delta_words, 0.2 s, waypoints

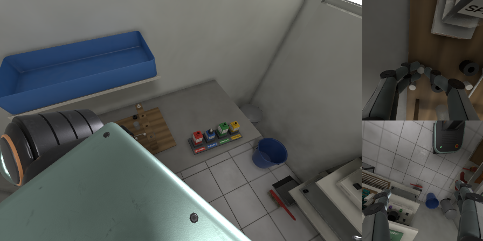R 517 507 -83, 0 100 0, -77 0 64, 126, tips 0 -75 146, 12 74 147, -12 74 147. L -263 848 347, 1 100 0, -48 0 88, 6, tips 0 11 145, 12 -13 146, -12 -11 145. Base. Head 40 55. Camera 875, 0 82 57, 100 0 0

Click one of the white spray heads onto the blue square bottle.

R right 0i500500500m500500500 L left 1 down 1 close 6t500492497i500508497m500504499 B500500500 E499500
